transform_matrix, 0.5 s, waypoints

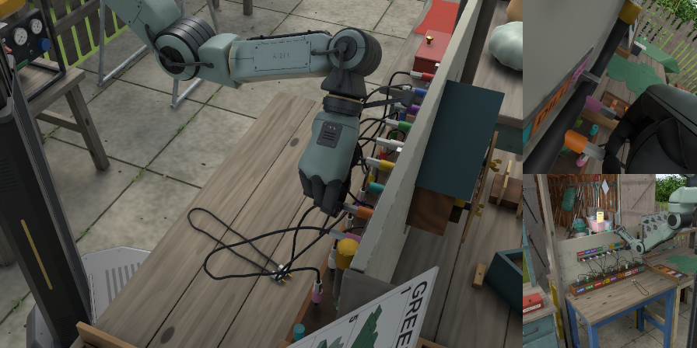R 483 -570 285, 8 -7 -99, -73 -69 -1, 0, tips 20 45 130, 25 62 132, 8 54 76, -14 51 67. Base. Camera 163 -1175 980, 21 70 -68, 96 -29 0
matrix: 0.683 -0.726 0.085 0.483 -0.722 -0.688 -0.072 -0.570 0.111 -0.012 -0.994 0.285; gripper: 0.000; thumb: 0.020 0.045 0.130; index: 0.025 0.062 0.132; middle: 0.008 0.054 0.076; ring: -0.014 0.051 0.067
base: 0.000 0.000 0.000

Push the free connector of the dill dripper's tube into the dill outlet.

matrix: 0.683 -0.726 0.085 0.480 -0.722 -0.688 -0.072 -0.566 0.110 -0.012 -0.994 0.297; gripper: 0.025; thumb: 0.022 0.024 0.130; index: 0.022 0.090 0.130; middle: 0.008 0.052 0.085; ring: -0.014 0.050 0.079
